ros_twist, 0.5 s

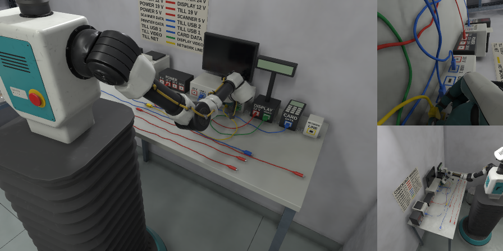R 631 -330 37, 68 -9 -73, 12 99 0, 2, tips 18 34 124, 16 57 126, 7 45 63, -10 43 56, -22 42 51. Base. Camera -454 -552 695, 75 29 -59, 38 -92 3

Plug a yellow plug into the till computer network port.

twist: {linear: {x: -0.015, y: 0.003, z: -0.002}, angular: {x: 0.00, y: 0.00, z: 0.00}}
gripper: {position: 0.000}
thumb: {thumb_x: 0.001, thumb_y: -0.045, thumb_z: 0.026}
index: {index_x: -0.010, index_y: 0.049, index_z: 0.032}
middle: {middle_x: 0.000, middle_y: 0.000, middle_z: 0.000}
ring: {ring_x: 0.000, ring_y: 0.000, ring_z: 0.000}
little: {little_x: 0.000, little_y: 0.000, little_z: 0.000}
cmd_vel: {linear: {x: 0.000, y: 0.000}, angular: {z: 0.000}}
